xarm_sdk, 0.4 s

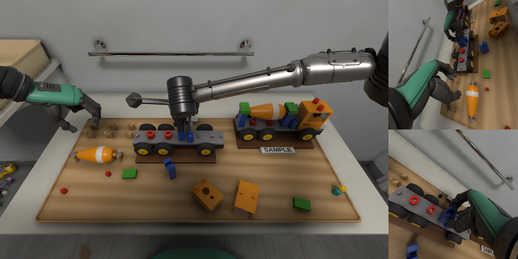R 500 41 881, 1 1 -100, 100 -1 1, 30, tips 15 25 124, 24 70 125, 6 70 125, -10 43 56, -22 41 51. L 444 297 940, 0 1 -100, -53 85 1, 38, tips 15 -21 124, 24 -73 125, 6 -73 125, -10 -41 66, -21 -39 60. Base. Head 0 43. Camera 136 0 1289, 64 0 -77, 0 -100 0
right.set_servo_cartesian([500.1, 41.3, 881.2, 179.4, -0.8, 89.5])
right.set_gripper_position(266)
right.move_thumb(15.2, 24.7, 123.9)
right.move_index(23.8, 69.7, 125.3)
right.move_middle(6.3, 69.7, 125.2)
right.move_ring(-10.1, 43.3, 55.8)
right.move_little(-21.6, 41.4, 51.2)
left.set_servo_cartesian([444.0, 297.1, 940.1, 179.7, 0.5, -148.2])
left.set_gripper_position(334)
left.move_thumb(15.2, -20.5, 124.1)
left.move_index(23.7, -73.1, 125.1)
left.move_middle(6.4, -73.4, 125.1)
left.move_ring(-9.6, -40.7, 66.2)
left.move_little(-21.0, -38.7, 59.8)
base.move(0.0, 0.0, 0.0)
head.move(0.0, 43.0)

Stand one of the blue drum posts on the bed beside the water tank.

right.set_servo_cartesian([499.3, 40.3, 880.8, 180.0, -0.3, 89.5])
right.set_gripper_position(295)
right.move_thumb(15.2, 22.4, 124.0)
right.move_index(24.1, 72.1, 125.2)
right.move_middle(6.2, 70.8, 125.2)
right.move_ring(-10.2, 43.6, 55.5)
right.move_little(-21.2, 41.4, 51.3)
left.set_servo_cartesian([444.4, 297.2, 939.8, 179.7, 0.5, -148.2])
left.set_gripper_position(333)
left.move_thumb(15.5, -20.8, 124.1)
left.move_index(23.6, -73.2, 125.1)
left.move_middle(6.6, -73.7, 125.0)
left.move_little(-20.7, -38.7, 59.8)
base.move(0.0, 0.1, 0.0)
head.move(0.1, 43.0)
